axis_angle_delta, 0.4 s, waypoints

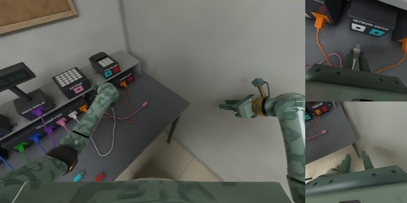R 431 -330 194, 58 36 -73, 53 -85 1, 34. L 540 272 51, 36 35 -87, 71 -70 1, 18. Base. Head 0 53. Camera 120 0 628, 60 0 -80, 0 -100 0

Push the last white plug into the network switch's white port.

right position: 0.0 0.0 0.0
left position: 0.3 0.4 -0.8; rotation: -0.06 0.24 -0.97 0.4; gripper: 0.0
base: 0.0 0.0 0.0
